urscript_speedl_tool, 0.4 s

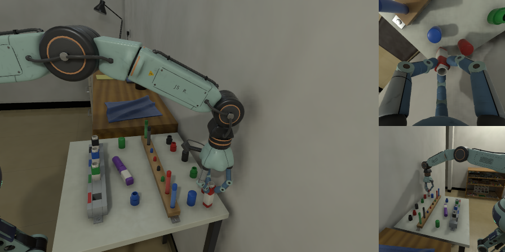R 114 445 486, 1 100 -1, 74 0 67, 20, tips 0 -16 145, 18 9 146, -16 8 145. Base. Camera 519, 5 46 89, 99 -11 0

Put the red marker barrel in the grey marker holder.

speedl(in_tool([0.001, -0.002, -0.052, 0.00, 0.02, 0.03]), a=5)
rq_move(246)
set_thumb([0.000, 0.000, 0.000])
set_index([0.000, 0.000, 0.000])
set_middle([0.000, 0.000, 0.000])
set_base([0.000, 0.000, 0.000])
